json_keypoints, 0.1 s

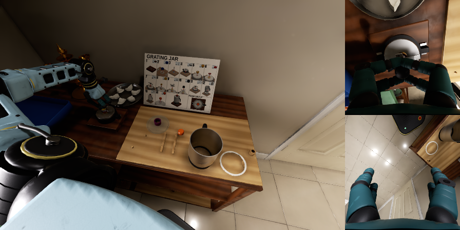R 365 -298 480, 0 0 -100, 48 88 0, 112, tips 19 -66 131, 19 66 131, -19 66 131, -19 -66 131. L 344 625 109, 0 0 -100, 16 -99 0, 0, tips 19 3 108, 19 -7 111, -19 -3 108, -19 7 111. Base. Head 33 49. Camera 118 44 619, 55 36 -75, 54 -84 0
{"right": {"points": [364.6, -297.5, 600.4, 333.3, -355.5, 480.5, 396.6, -240.0, 480.4], "thumb": [18.6, -65.9, 131.2], "index": [18.6, 65.7, 131.2], "middle": [-18.6, 65.8, 131.2], "ring": [-18.6, -65.7, 131.2]}, "left": {"points": [344.1, 625.2, 228.9, 345.2, 614.8, 108.9, 342.1, 634.5, 108.8], "thumb": [18.6, 3.2, 108.0], "index": [18.6, -6.9, 110.7], "middle": [-18.6, -3.2, 108.2], "ring": [-18.6, 6.8, 111.1]}, "base": [0.0, 0.0, 0.000], "head": [0.573, 0.851]}

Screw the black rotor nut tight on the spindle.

{"right": {"points": [364.7, -297.6, 600.5, 333.3, -355.4, 480.4, 396.6, -240.0, 480.5], "middle": [-18.6, 65.7, 131.2]}, "left": {"points": [344.1, 625.3, 227.8, 344.6, 614.8, 107.9, 342.8, 634.7, 107.8], "thumb": [18.6, -1.1, 105.1], "index": [18.6, 4.7, 102.4], "middle": [-18.6, 3.7, 103.3], "ring": [-18.6, -4.1, 102.2]}, "base": [0.1, -0.2, 0.000]}
